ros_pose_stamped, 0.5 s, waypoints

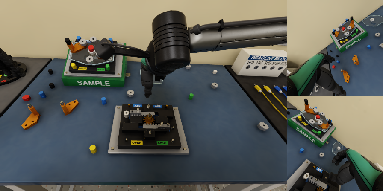R 476 -133 111, 8 -1 -100, 97 -24 8, 31, tips 15 24 124, 24 70 125, 7 70 125, -10 41 63, -21 39 59. L 497 205 154, 0 0 -100, -99 17 0, 96, tips 15 12 123, 21 -106 124, 4 -106 125, -13 -107 122, -28 -104 102. Base. Head -16 32. Camera 176 -24 379, 69 -23 -69, -26 -96 6
right_pose: {position: {x: 0.4764, y: -0.1326, z: 0.1113}, orientation: {x: 0.788, y: 0.614, z: 0.026, w: 0.030}}
right_gripper: {position: 0.0309}
right_thumb: {thumb_x: 0.0147, thumb_y: 0.0237, thumb_z: 0.1241}
right_index: {index_x: 0.0239, index_y: 0.0697, index_z: 0.1253}
right_middle: {middle_x: 0.0065, middle_y: 0.0696, middle_z: 0.1251}
right_ring: {ring_x: -0.0100, ring_y: 0.0408, ring_z: 0.0630}
right_little: {little_x: -0.0211, little_y: 0.0389, little_z: 0.0586}
left_pose: {position: {x: 0.4965, y: 0.2053, z: 0.1540}, orientation: {x: -0.645, y: 0.764, z: -0.001, w: 0.000}}
left_gripper: {position: 0.0960}
left_thumb: {thumb_x: 0.0150, thumb_y: 0.0121, thumb_z: 0.1230}
left_index: {index_x: 0.0211, index_y: -0.1057, index_z: 0.1242}
left_middle: {middle_x: 0.0039, middle_y: -0.1064, middle_z: 0.1255}
left_ring: {ring_x: -0.0125, ring_y: -0.1069, ring_z: 0.1215}
left_little: {little_x: -0.0281, little_y: -0.1044, little_z: 0.1022}
base: {forward: 0.0000, left: 0.0000, turn_left: 0.000}
head: {pan: -0.273, tilt: 0.557}

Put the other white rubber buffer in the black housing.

right_pose: {position: {x: 0.5515, y: -0.3214, z: 0.1251}, orientation: {x: 0.765, y: 0.643, z: 0.026, w: 0.026}}
right_thumb: {thumb_x: 0.0148, thumb_y: 0.0235, thumb_z: 0.1241}
right_index: {index_x: 0.0238, index_y: 0.0700, index_z: 0.1253}
right_middle: {middle_x: 0.0065, middle_y: 0.0697, middle_z: 0.1251}
right_ring: {ring_x: -0.0100, ring_y: 0.0408, ring_z: 0.0657}
right_little: {little_x: -0.0210, little_y: 0.0390, little_z: 0.0594}
left_pose: {position: {x: 0.4967, y: 0.2054, z: 0.1538}, orientation: {x: -0.645, y: 0.764, z: 0.000, w: 0.001}}
left_thumb: {thumb_x: 0.0150, thumb_y: 0.0120, thumb_z: 0.1231}
left_middle: {middle_x: 0.0039, middle_y: -0.1063, middle_z: 0.1255}
head: {pan: -0.275, tilt: 0.556}
